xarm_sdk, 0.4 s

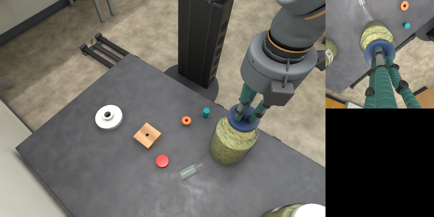R 474 476 243, 1 -1 -100, 0 -100 1, 22. Camera 772 501 675, -37 -37 -85, -64 77 -6
arm.set_servo_cartesian([474.4, 475.9, 243.0, 179.5, -0.3, -0.3])
arm.set_gripper_position(147)

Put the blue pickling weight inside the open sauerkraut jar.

arm.set_servo_cartesian([474.8, 476.0, 233.8, 180.1, -0.5, -0.3])
arm.set_gripper_position(69)
